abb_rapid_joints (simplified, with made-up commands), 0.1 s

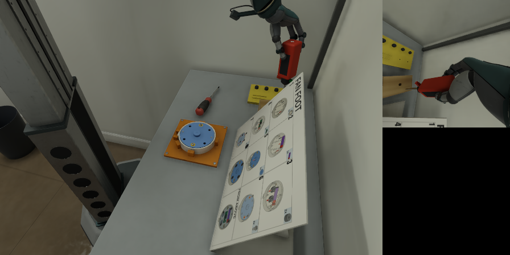R joints 11 64 100 -30 -42, 643 -130 273, 18 -45 -88, 93 36 0, 38, tips 14 19 125, 23 71 125, 6 73 125. Torso joints 956. Base. Camera 248 -704 632, 11 69 -71, 98 -21 -5
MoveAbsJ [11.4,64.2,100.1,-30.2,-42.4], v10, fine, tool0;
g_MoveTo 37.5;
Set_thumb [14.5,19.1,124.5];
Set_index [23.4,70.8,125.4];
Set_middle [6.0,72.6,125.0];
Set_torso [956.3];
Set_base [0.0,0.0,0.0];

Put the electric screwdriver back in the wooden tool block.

MoveAbsJ [11.5,64.0,100.3,-30.2,-42.4], v10, fine, tool0;
g_MoveTo 22.3;
Set_thumb [13.3,33.1,121.7];
Set_index [22.6,63.3,123.4];
Set_middle [5.9,66.0,123.3];
